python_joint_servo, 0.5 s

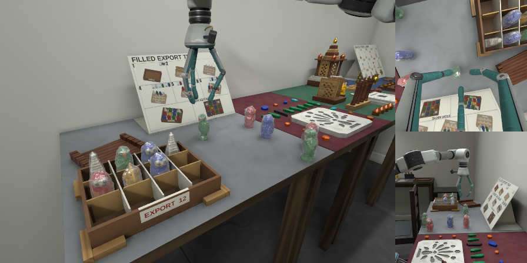R joints 126 27 -104 79 113 -92 4, 708 -143 154, -1 1 -100, 70 72 0, 49, tips 0 -31 199, 27 16 199, -27 15 200. Torso joints 208. Base. Camera 211 219 320, 74 -53 -41, -58 -81 -1
arm.servo_j([2.204, 0.476, -1.814, 1.381, 1.966, -1.614, 0.070])
arm.gripper.move(0.049)
arm.move_thumb(0.000, -0.031, 0.199)
arm.move_index(0.027, 0.016, 0.199)
arm.move_middle(-0.027, 0.015, 0.200)
torso.move(0.208)
base.move(0.000, 0.000, 0.000)

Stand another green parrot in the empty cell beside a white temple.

arm.servo_j([2.154, 0.503, -1.842, 1.378, 1.913, -1.564, 0.154])
arm.move_thumb(0.000, -0.030, 0.199)
